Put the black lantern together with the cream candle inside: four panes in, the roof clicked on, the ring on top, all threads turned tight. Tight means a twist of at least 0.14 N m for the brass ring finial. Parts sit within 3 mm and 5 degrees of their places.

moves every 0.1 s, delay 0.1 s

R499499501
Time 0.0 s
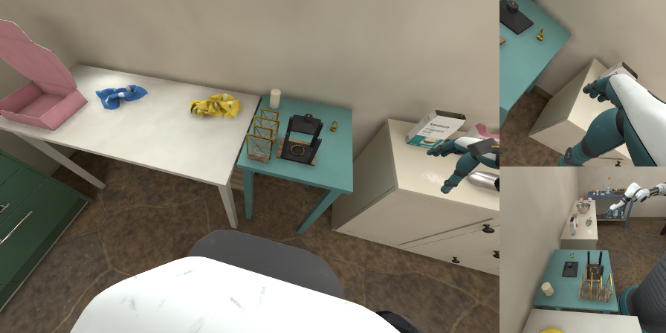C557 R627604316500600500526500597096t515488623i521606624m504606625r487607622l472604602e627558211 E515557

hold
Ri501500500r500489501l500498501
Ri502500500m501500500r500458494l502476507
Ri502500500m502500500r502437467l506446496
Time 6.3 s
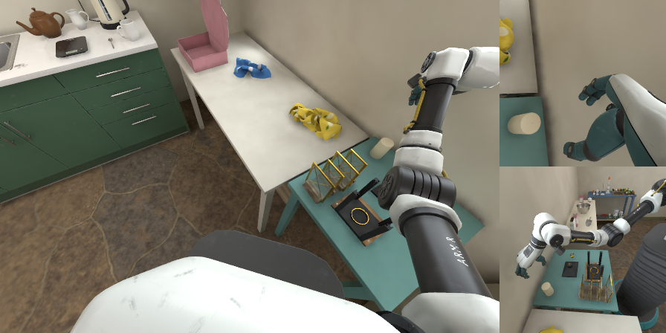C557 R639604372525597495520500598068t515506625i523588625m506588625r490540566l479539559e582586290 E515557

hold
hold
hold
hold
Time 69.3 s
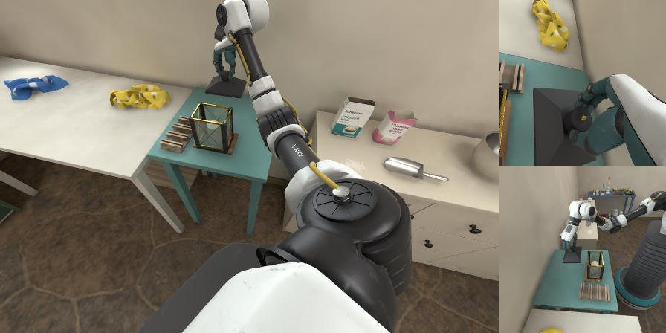C554 R482585413500600500428500569028t514525624i525568626m506568625r490543556l478542551e526585340 E453551

R480498443t505536486i496479493m500483493
R482502447t505534487i496480493m500484494
R484504454499499500500t505532488i496481494m500485494
R487507463t504531489i497482494m500486495
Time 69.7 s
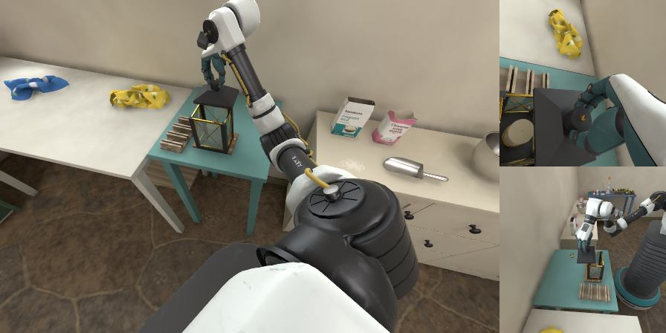C554 R475586394500600500427500569029t514524624i524568626m506568625r490543556l478542551e527594334 E453551

R491509474t504530490
R495508485m500487495
R498504493
hold
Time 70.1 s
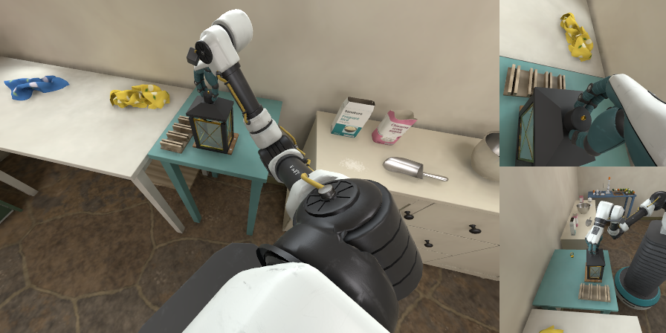C554 R473589387500600500427500568029t515524624i525568626m506568625r490543556l478542551e527599331 E453551

Rt504533488i496481494m500486494
Rt505536486i496479493m500484493
Rt505539484i496478492m500483493
R501498498501501500500t505540483i497477492m500482493
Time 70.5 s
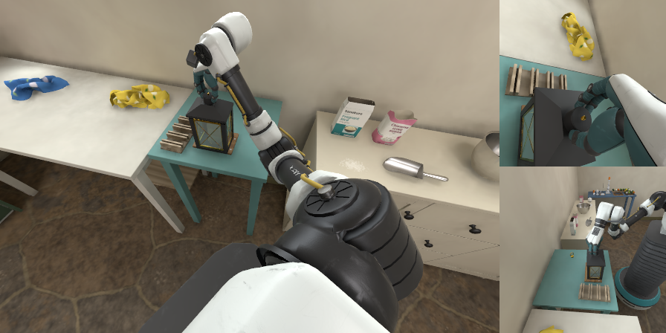C554 R473590387500600500427501568029t515524624i524568626m506568625r490543556l478542551e527599331 E453551

R501500497502503500500
R501501497
R500501498t505538484m500483493
R500500499t505536485i496478492m500484493
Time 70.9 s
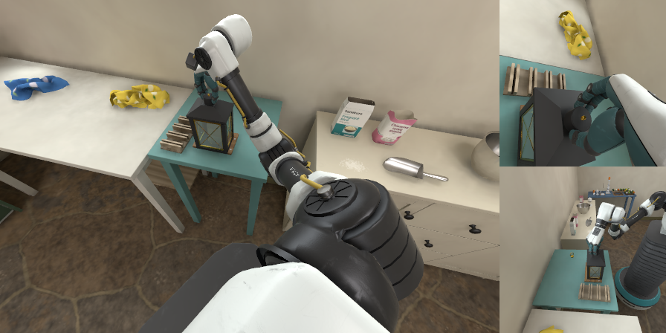C554 R473591387500600501429499570028t514524624i525568626m506568625r490543556l478542551e528600330 E453551

R500501499t505535487i496479493m500485494
R500501498t505533488i496480494
R500501498m500486494
Rt504531489i496481494
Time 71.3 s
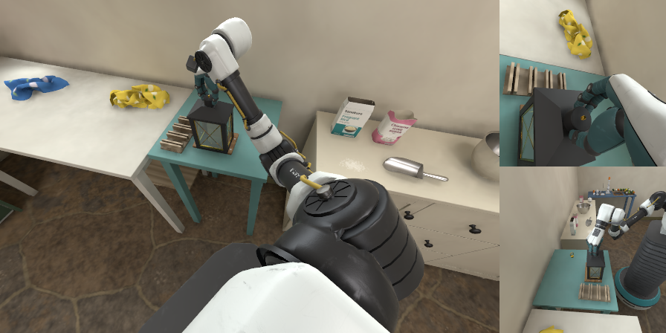C554 R473592387500600501429499570029t515524624i525568626m506568625r490543556l478542551e528601330 E453551

Rt504530490m500487495
Rt504529490i496482494
Rm500488495
hold
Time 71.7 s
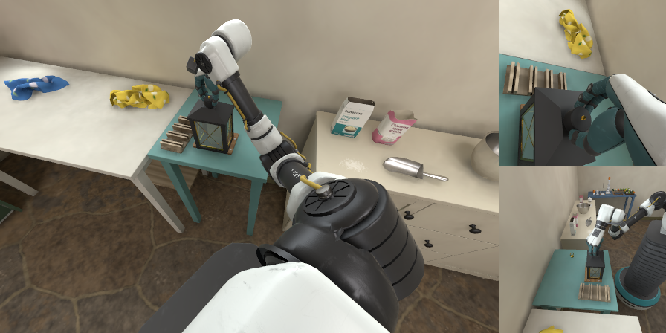C554 R473592387500600501429499570029t515524624i524568626m506568625r490543556l478542551e528601330 E453551

R500499498t504532489i497481494m500486495
R500501499t505536486i497478493m500484494
R500503499
R500503499t505535487i496479493
R500505498t504534487m500485494
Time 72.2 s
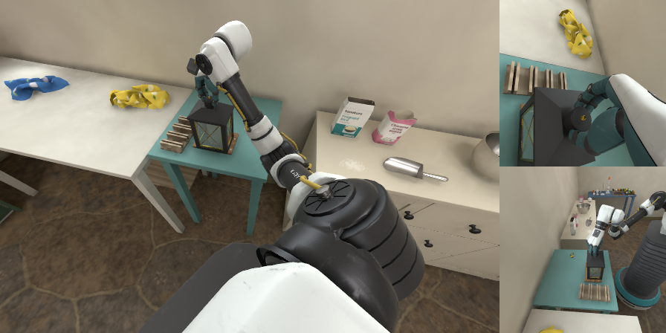C554 R473593387500600502429499570029t515524624i525568626m506568625r490543556l478542551e529601330 E453551

R500507499t504533488i496480493m500486494
R500509499
R500511499t505535486i497479493m500485494
R500513499t506538484i497477492m500483493
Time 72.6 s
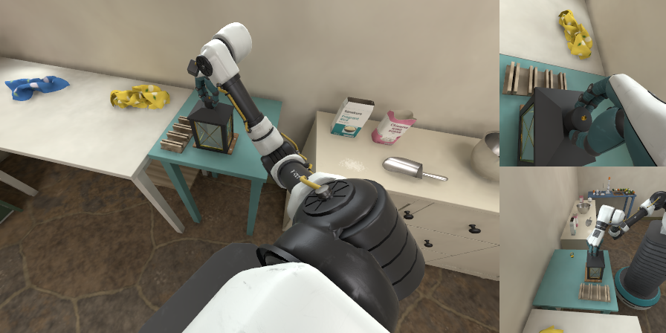C554 R473593388499600502429498570029t514524624i524568626m505568625r490543556l478542551e529602330 E453551

R500515499t505541482m500481492
R500517499t506543480i497476491m500479491
R500519500t506544479i497475491
R500520500
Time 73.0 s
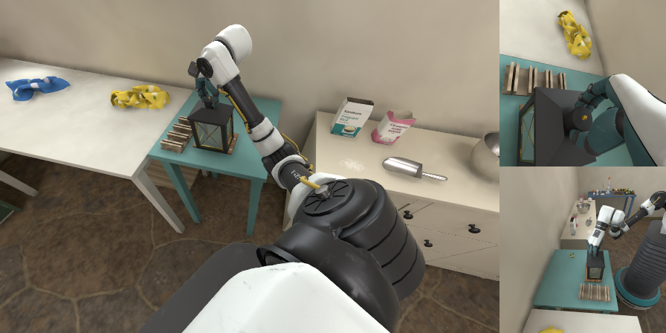C553 R473594388499600503429497570028t514525624i525568625m505568625r490543556l478542551e530602330 E453551

R499499500499500499500t506544479
hold
hold
hold
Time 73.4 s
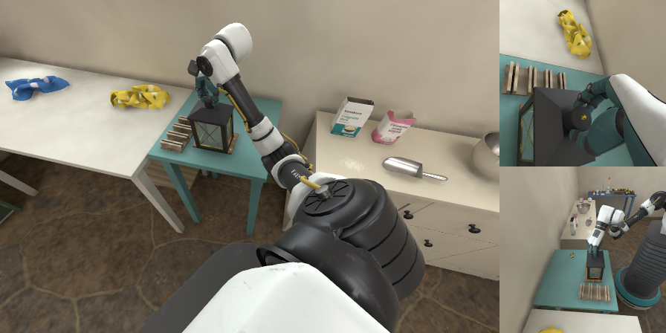C554 R473593387500600502429498570028t515524624i526567625m505567625r490543556l478542551e529602329 E453551

hold
hold
Rt505540483i495479493m500482492
R499499498499500499500t503533488i495483494m500486494
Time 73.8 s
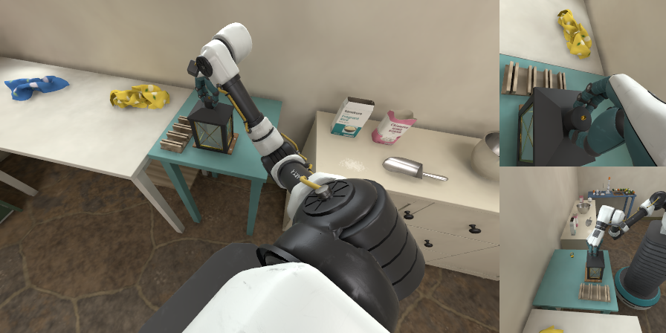C554 R473593387500600503429498570028t515524624i526568626m506567625r490543556l478542551e529602329 E453551

R499497497498499499500t503529491i496485496m500488496
R499495497498499499500t503527492i497486496m500489496
Rt503527492
Rt503526492
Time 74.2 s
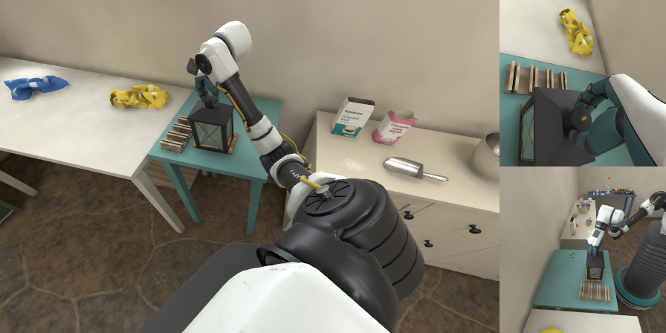C554 R473593387501600500429500570029t514524624i525568626m505568625r490543556l478542551e528601329 E453551

R499496497500500500500t503529490m500488495
Rt503533488i497483495m500486494
R500497498t504537485i497480494m500483493
hold
hold
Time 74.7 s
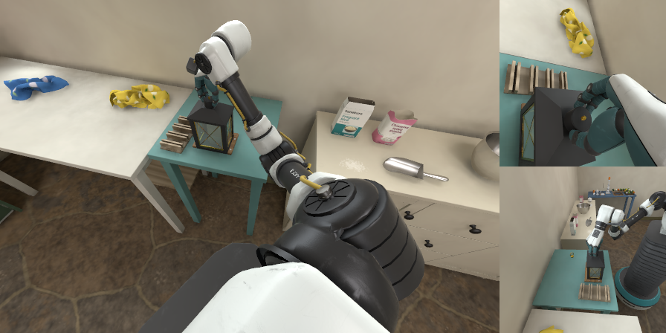C554 R473593387501600500429500570028t514524624i525568626m505568625r490543556l478542551e528601329 E453551

hold
Rt504535486i496482494m500484494
Rt502518496i498491498m500492498
R499496497t500499500i501500500m501500500
Rt500498500i501502500m500502500
Rt500496500i500504500m500504500
Rt501491499i499510499m500510499r500498502l500499502
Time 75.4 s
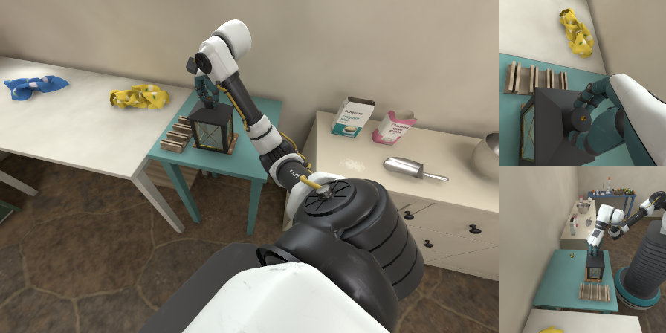C554 R473593386501600500429500570034t514522624i526571626m505571626r490543556l478542551e528601329 E453551

Rt501492499i498508499m501510499r500498504
Rt501496500i498504500m501506500r500498507l501498505
Rm501500500l500499503
Rt500502500r500500502l501498504
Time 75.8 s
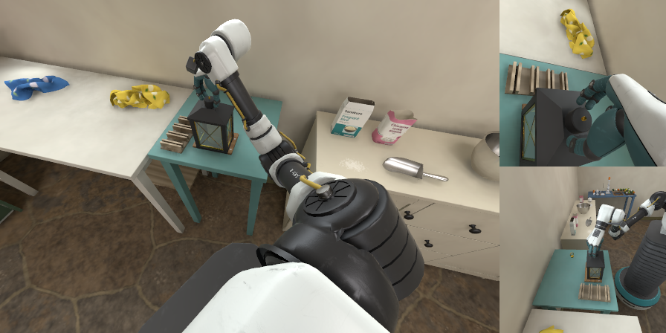C554 R473593387501600500429500570049t515515624i524578626m506579625r490541562l478540555e528601330 E453551

Rt500501500r500500502l501498503
R500490498t500501500r500500502l501499503
R500480499i500499499r500499503l500500502
R503475502500499500500t500504500i500497499m500499500l500501501
